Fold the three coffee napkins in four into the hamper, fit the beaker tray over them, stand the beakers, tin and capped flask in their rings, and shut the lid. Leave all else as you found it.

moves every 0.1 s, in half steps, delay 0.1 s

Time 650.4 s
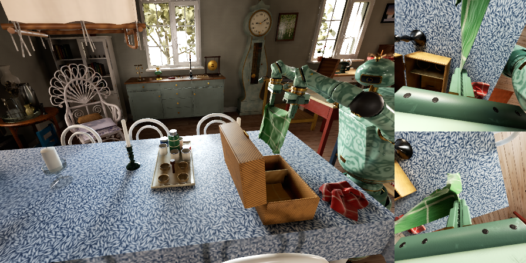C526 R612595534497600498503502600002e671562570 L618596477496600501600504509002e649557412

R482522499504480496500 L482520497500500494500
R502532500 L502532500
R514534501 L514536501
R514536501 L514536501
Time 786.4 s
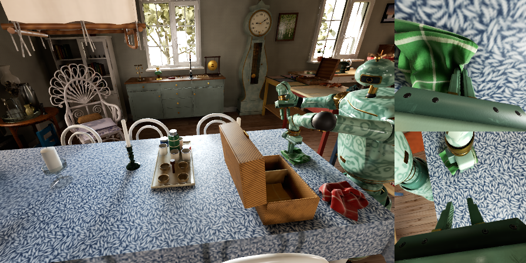C526 R649628549504589454400500491031e698618607 L647670507501600495477505597004e641586443

L502488496
L502484496
L502480498502502500495
L502474496502502502500
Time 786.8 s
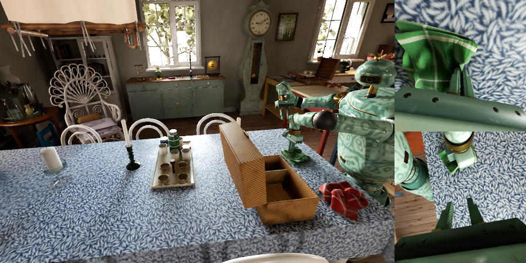C526 R649628549504589454400500491031e698618607 L647667506501600495478505597003e641584442

L502470490504502502500
L503470488
L503470488504500500500
L504468490504502502500
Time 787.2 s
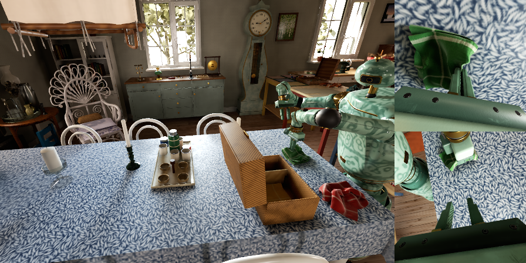C526 R649628549504589454400500491031e698618607 L647661504500600498478502598003e641580437

L504470490504502502500
L504482494
L502494498
L500498500
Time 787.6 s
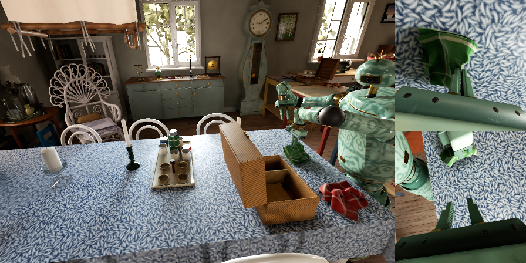C526 R649628549504589454400500491031e698618607 L648657503499600500479500598003e641577435

hold
L502496498
L502488492
L503480486502500500500
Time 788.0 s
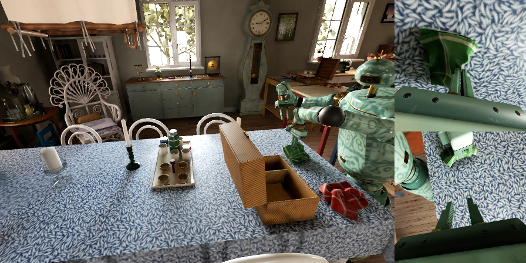C526 R649628549504589454400500491031e698618607 L648656502500600500479500598003e641577435

L503476484504500500500
L505474484504502500500
L503474484
L503474482502500500500
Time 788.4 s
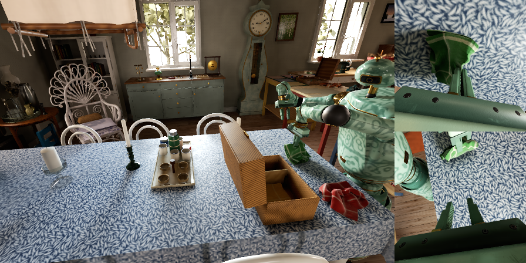C526 R649628549504589454400500491031e698618607 L648651499499600503480497598003e641574430

L503474482502500500500
L503474484502502500500
L505474484502502500500
L505476484
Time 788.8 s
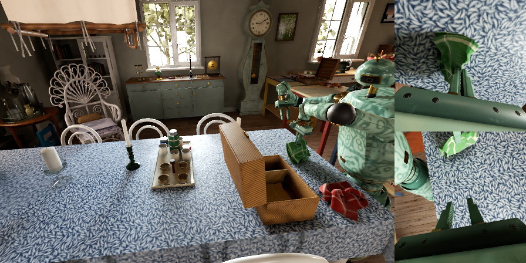C526 R649628549504589454400500491031e698618607 L649646496499600504481496598003e642570425

L502486490502500500500
hold
hold
L502498500
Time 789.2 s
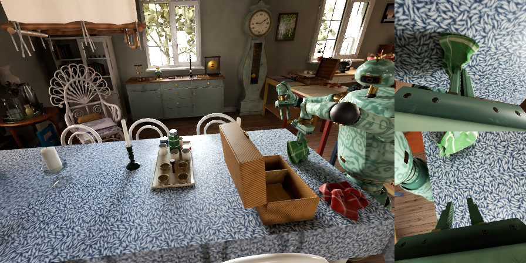C526 R649628549504589454400500491031e698618607 L649643494500600505481495598003e643568421

hold
hold
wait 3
L502486490
L501474480498502502500
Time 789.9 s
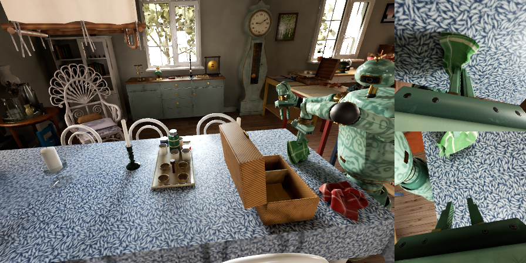C526 R649628549504589454400500491031e698618607 L649643494500600505481495598003e643568420

L503468476
L505468476
L503468478
L501468476498502500500
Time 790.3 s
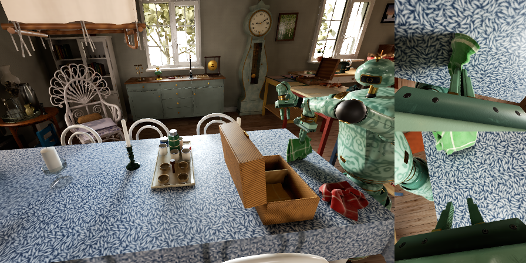C526 R649628549504589454400500491031e698618607 L649636489499600505482495598003e645563415

L499468472496502500500
L497468468496502500500
L492468466
L492468466496500502500
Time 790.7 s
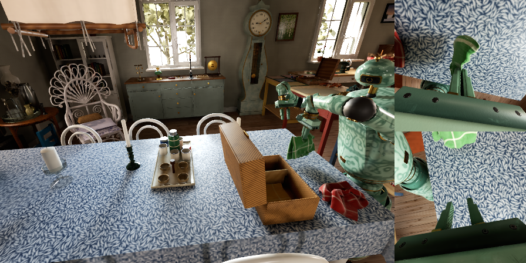C526 R649628549504589454400500491031e698618607 L649630483498600503483497598003e647560411

L492468466496500502500
L495468468496502502500
L493468468496502502500
L493470468
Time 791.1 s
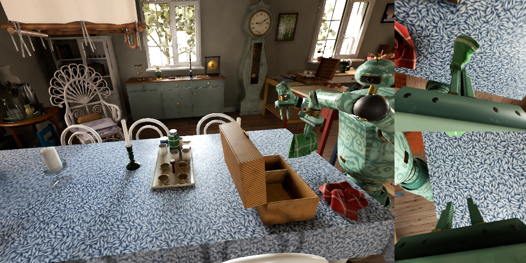C526 R649628549504589454400500491031e698618607 L647624476497600501484498599003e651557404

L497480480
hold
hold
L500500500
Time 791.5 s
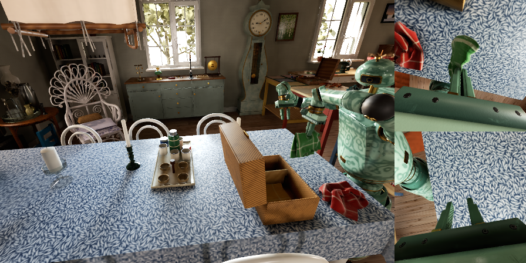C526 R649628549504589454400500491031e698618607 L646619472497600500484500599003e653555401

hold
hold
hold
hold
